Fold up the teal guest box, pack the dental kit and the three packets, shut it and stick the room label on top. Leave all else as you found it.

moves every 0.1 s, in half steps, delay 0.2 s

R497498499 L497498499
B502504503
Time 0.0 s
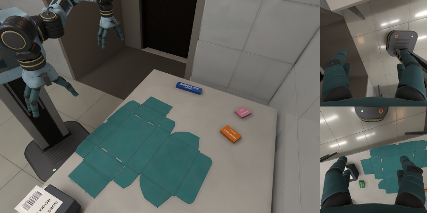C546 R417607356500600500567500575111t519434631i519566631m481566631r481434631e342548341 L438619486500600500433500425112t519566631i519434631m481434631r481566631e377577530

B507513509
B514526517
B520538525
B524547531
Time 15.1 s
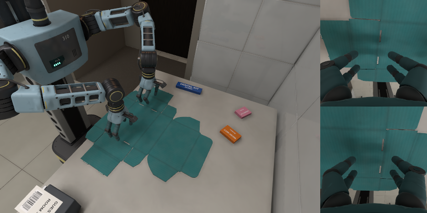C546 R465659367501600501453501412073t519456629i519545630m481546631r481453631e395588338 L493658416498600497452497412054t518533618i519463622m481463622r481537622e480584490

R510494462514502492500t500511488i500487486m500487485r500514485 L537500497484502509500t500492497i500509494m500509494r500492494
R512498458516502491500t500509494i500491490m500490489r500511489 L540502497483502510500t500497499i500508497m500508497r500492497
R513500455517502490500t500509496i500491494m500491493r500508493 L539500496483502510500t500497499i500502498m500502498r500498498
R513502455519502489500t500503498i500492497m500492496r500508496 L539502496482502508500t500499500i500501499m500501499r500498499
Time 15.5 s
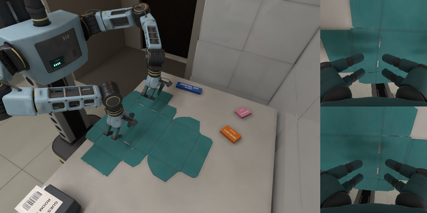C546 R467657362505600508452509413040t519473612i519529613m481529614r481471614e392588335 L498657415493599489452487413030t519522610i519476610m481476610r481524610e481586493

R513502455519502489500t500503499i500497499m500497498r500502498 L539500496482500508500t500494496i500508495m500508495r500492495
R513502455517502490500i500497499m500496499r500503499 L537502497482500508500t500499500i500501500m500501500r500499500
R513502455517502490500t500504498i500496497m500496497r500505497 L537502497483500510500t500496498i500507497m500507497r500493497
R514500457517500490500t500508496i500488493m500488493r500513493 L539502496483502510500t500502502i500499502m500499502r500502502
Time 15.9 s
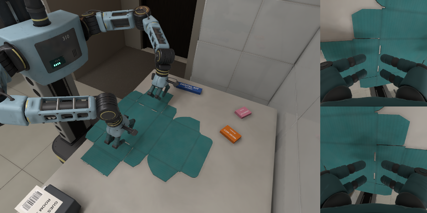C546 R469657355511598519452521415027t519479609i519522609m481522609r481477609e389591333 L505657414488597479453476415022t519518608i519481608m481481608r481519608e481590495

R513502455517502490500t500502500i500497499m500497499r500503499 L539502496482502508500
R513500455516502488500t500498502i500502502m500501502r500499502 L539500496482502508500
R511502456516502488500m500505504 L538502498482502508500
R514500457518502487500 L537502497482500508500
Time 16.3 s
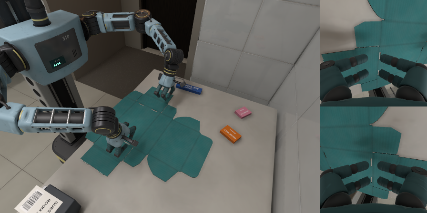C546 R472657348516595528453532418014t519484607i519515606m481515606r481485606e387595331 L511657413482594470453465419021t519519609i519482609m481482609r481519608e482594495

R513502455517502490500 L537504497483500507500m500499500
R514502457517502490500 L536504495484500509500
R512506461516502491500 L532508495486502508500
R510510466514502492500 L527514498488500507500
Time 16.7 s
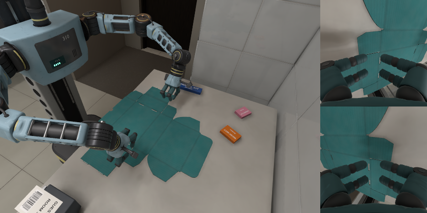C546 R475658341522590537454543422023t519480609i519520609m481519609r481481609e387598331 L518658412477589461455455423023t519520609i519481609m481481609r481520609e482598493

R507518473511502491500 L518520499490500503500
R505524481508500493500 L512526500492500502500
R503532489504500495500 L505532501
R500538496 L503534501
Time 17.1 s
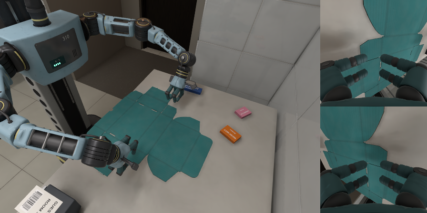C546 R477659335526586544456551426023t519480609i519520609m481520609r481481609e389602332 L522660411473586456457448426023t519520609i519481609m481480609r481520609e482602488

R499540498 L498536501
R497542499 L498536501
R498538501 L496536500
R497536502 L497534502
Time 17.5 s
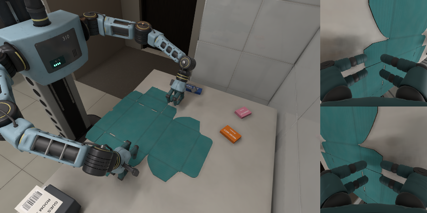C546 R477665334527585546457553427023t519480609i519520609m481520609r481481609e390606333 L523665411472584454457447427023t519520609i519481609m481480609r481520609e481605486

R497524502 L498524501
hold
Li500499500
hold
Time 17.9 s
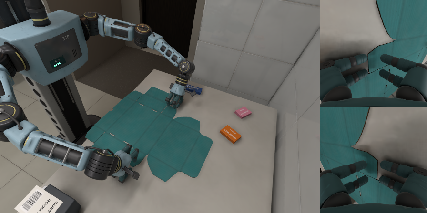C546 R477671334527585546457553427023t519480609i519519609m481519609r481481609e391609334 L523671411472585454457447427022t519520609i519481609m481481608r481520609e481608485

Li500498501m500499501
Ri500501501
R502500508 L492500495m500498502
R507500517m500502502 L488500484i500497502
R511500523i500502502 L484500477
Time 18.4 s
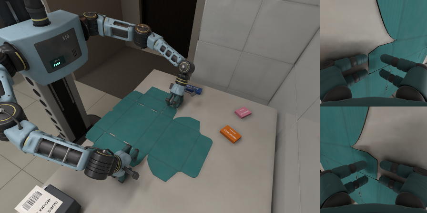C546 R477671334527585545457553427022t519480609i519519608m481519608r481481609e391609334 L523671411473585454457447427022t519520609i519482608m481481608r481520609e481608485

R512500525 L483500475i500497502m500498502
R510500522 L484500481m500498502
R509500520 L485500483
R508500518503500498500i500499501
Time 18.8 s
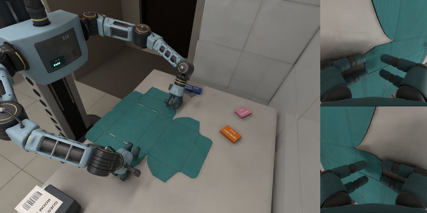C546 R479671336527585545456552427024t519480609i519521609m481521609r481481609e392609335 L522671409473585455457447427025t519520609i519479609m481479609r481520609e481608484

R506498518505500497500i500497501 L487500487497500502500i500502501m500503502
R506498518m500496501 L488498488495500503500i500504501m500505501
R506496518i500495500 L488496488i500505501m500506501
R506494518506498499500i500493499m500494500 L487496487i500506500m500507500
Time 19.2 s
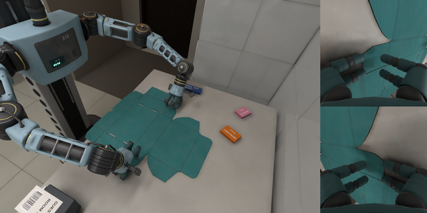C546 R479670336528585545456553427027t519480609i519524610m481524610r481481609e392608335 L522670408473585455457447427028t519520609i519476610m481476610r481520609e481607484

R506492518i500492499m500492499 L487494487495502503500i500508499m500509499
R506488518507498496500i500491498m500491498 L487490487i500509498m500510498
R507484519i500489497m500489497 L487484487495500503500i500511497m500512497
R508478521i500488496m500488496 L486478485495500503500i500512496m500513496
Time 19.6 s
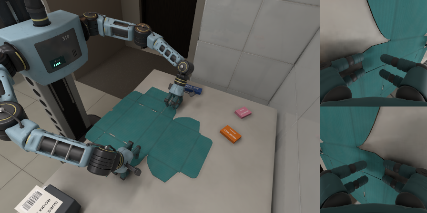C546 R479669337528584546456554428029t519480609i519526612m481526612r481481609e392608335 L522669408473584454457446428030t519520609i519474612m481474612r481520609e481607484

R509472523505500497500i500487495m500487495 L484474481493500504500i500513495m500514495
R511470526507500496500i500486494m500486495 L481470476491502505500i500514495m500515495
R514468531509500495500i500486494m500486495 L478468471491502505500i500514494m500515494e501488486
R518470538510498494500i500487495m500487496 L475468466491502505500i500513495m500514495
